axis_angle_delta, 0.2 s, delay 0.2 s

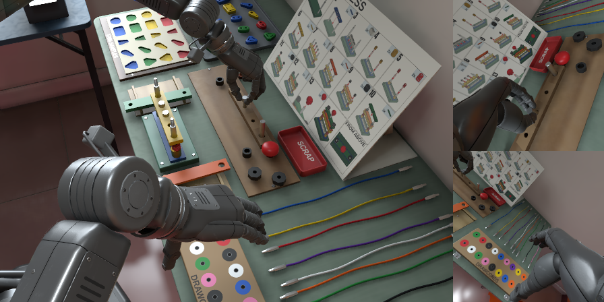R 438 -256 246, 0 0 -100, 97 25 0, 96, tips 15 -12 123, 21 106 124, 4 106 125, -13 107 122, -28 104 102. L 641 216 51, 0 1 -100, -86 50 0, 6, tips 15 -36 124, 23 -55 125, 6 -58 125, -10 -40 64, -21 -39 57. Camera 377 -574 784, 18 64 -74, 96 -28 -1

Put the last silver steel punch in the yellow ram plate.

left position: -0.8 -0.4 2.7; gripper: 0.0; thumb: 0.2 -0.8 -0.3; index: -0.1 0.4 -0.2; middle: -0.1 0.5 -0.2; ring: 0.0 0.0 -0.4; little: 0.1 -0.1 -0.2
